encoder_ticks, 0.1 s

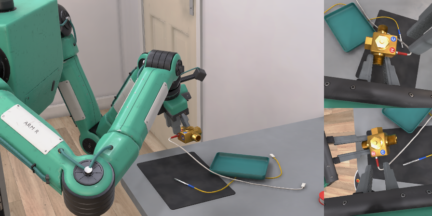R joints 64 26 -61 114 -104 91 39, 501 1 141, 3 39 -92, 65 -71 -28, 22. L joints 16 0 -16 130 24 -105 162, 515 67 101, 47 -47 -75, -74 -67 -5, 21. Torso joints 586. Camera 743 -1282 730, -19 90 -38, 98 19 -3
2771,2342,1354,3342,867,3086,2489,22,2232,2052,1869,3523,2317,853,3893,21,586

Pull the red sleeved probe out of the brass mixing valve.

2758,2332,1339,3334,844,3072,2487,22,2231,2051,1870,3525,2318,856,3893,0,586
